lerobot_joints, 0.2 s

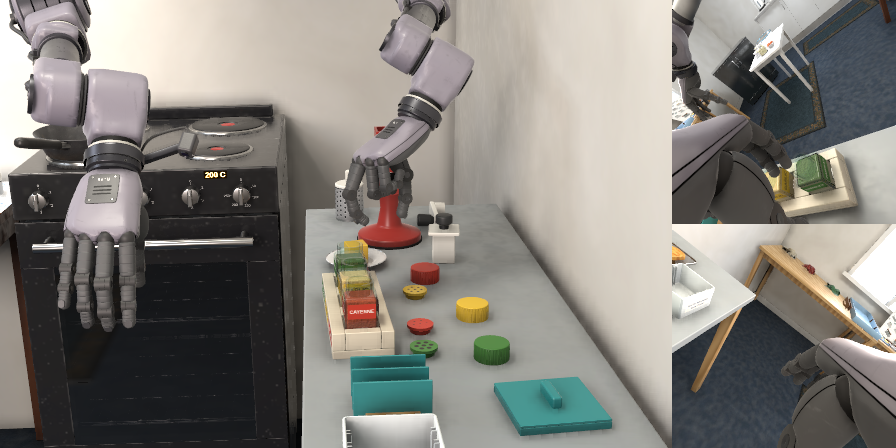R joints 33 -19 45 152 44 -161, 621 42 984, 0 0 -100, 100 0 0, 96, tips 15 -12 123, 26 105 124, 5 106 125, -16 106 122, -40 102 103. L joints -27 39 112 67 -55 -67, 298 344 975, 11 3 -99, -41 91 -2, 51, tips 15 -14 124, 23 -80 126, 5 -80 125, -11 -40 66, -27 -38 59. Torso joints 786. Base. Camera 1566 254 1352, -96 2 -30, 3 100 -2
{"right_j1.pos": 33.3, "right_j2.pos": -19.0, "right_j3.pos": 44.9, "right_j4.pos": 152.5, "right_j5.pos": 44.4, "right_j6.pos": -160.8, "right_grip.pos": 100, "right_thumb_x.pos": 15.0, "right_thumb_y.pos": -12.1, "right_thumb_z.pos": 123.1, "right_index_x.pos": 25.9, "right_index_y.pos": 105.4, "right_index_z.pos": 124.4, "right_middle_x.pos": 5.0, "right_middle_y.pos": 106.3, "right_middle_z.pos": 125.3, "right_ring_x.pos": -16.1, "right_ring_y.pos": 106.2, "right_ring_z.pos": 121.7, "right_little_x.pos": -39.7, "right_little_y.pos": 102.0, "right_little_z.pos": 103.2, "left_j1.pos": -27.5, "left_j2.pos": 39.3, "left_j3.pos": 111.9, "left_j4.pos": 66.6, "left_j5.pos": -54.6, "left_j6.pos": -66.9, "left_grip.pos": 53, "left_thumb_x.pos": 14.9, "left_thumb_y.pos": -14.1, "left_thumb_z.pos": 124.4, "left_index_x.pos": 23.5, "left_index_y.pos": -80.1, "left_index_z.pos": 125.6, "left_middle_x.pos": 5.0, "left_middle_y.pos": -80.3, "left_middle_z.pos": 125.3, "left_ring_x.pos": -11.3, "left_ring_y.pos": -40.3, "left_ring_z.pos": 66.2, "left_little_x.pos": -27.1, "left_little_y.pos": -37.8, "left_little_z.pos": 59.0, "t1.pos": 786.3, "forward.pos": 0.0, "left.pos": 0.0, "turn_left.pos": 0.0}

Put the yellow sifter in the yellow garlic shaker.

{"right_j1.pos": 33.3, "right_j2.pos": -19.0, "right_j3.pos": 44.9, "right_j4.pos": 152.4, "right_j5.pos": 44.4, "right_j6.pos": -160.8, "right_grip.pos": 100, "right_thumb_x.pos": 15.0, "right_thumb_y.pos": -12.0, "right_thumb_z.pos": 123.1, "right_index_x.pos": 25.9, "right_index_y.pos": 105.4, "right_index_z.pos": 124.4, "right_middle_x.pos": 5.0, "right_middle_y.pos": 106.3, "right_middle_z.pos": 125.3, "right_ring_x.pos": -16.1, "right_ring_y.pos": 106.2, "right_ring_z.pos": 121.8, "right_little_x.pos": -39.7, "right_little_y.pos": 102.0, "right_little_z.pos": 103.2, "left_j1.pos": -26.9, "left_j2.pos": 37.8, "left_j3.pos": 102.6, "left_j4.pos": 66.0, "left_j5.pos": -46.9, "left_j6.pos": -57.6, "left_grip.pos": 48, "left_thumb_x.pos": 14.9, "left_thumb_y.pos": -15.1, "left_thumb_z.pos": 124.3, "left_index_x.pos": 23.5, "left_index_y.pos": -79.1, "left_index_z.pos": 125.6, "left_middle_x.pos": 5.0, "left_middle_y.pos": -79.3, "left_middle_z.pos": 125.3, "left_ring_x.pos": -11.3, "left_ring_y.pos": -39.3, "left_ring_z.pos": 66.2, "left_little_x.pos": -27.1, "left_little_y.pos": -37.8, "left_little_z.pos": 60.0, "t1.pos": 786.3, "forward.pos": 0.1, "left.pos": 0.0, "turn_left.pos": 0.0}
